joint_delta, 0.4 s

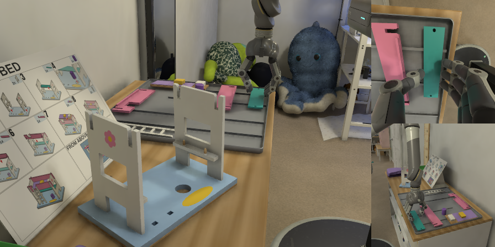R joints 15 52 -26 124 66 25 74, 375 -262 56, 0 0 -100, -100 6 0, 39, tips 0 -32 176, 30 30 178, 0 30 178, -30 30 178. Torso joints 836. Base. Camera 415 998 429, 16 -91 -39, -98 -18 1

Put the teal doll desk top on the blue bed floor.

R508523514488523489493501t500500500i500500500m500500500r500500500
